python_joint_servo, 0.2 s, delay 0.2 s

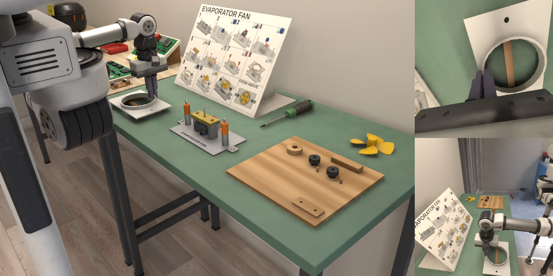R joints -98 93 87 95 86 93 89, 584 412 26, 1 0 -100, -100 -6 -1, 4. Torso joints 584. Base. Camera 96 -648 483, 48 73 -48, 82 -57 -6
arm.servo_j([-1.711, 1.628, 1.513, 1.663, 1.508, 1.616, 1.558])
arm.gripper.move(0.004)
torso.move(0.584)
base.move(0.000, 0.000, 0.000)

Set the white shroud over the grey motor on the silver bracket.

arm.servo_j([-1.712, 1.649, 1.491, 1.662, 1.485, 1.635, 1.557])
arm.gripper.move(0.000)
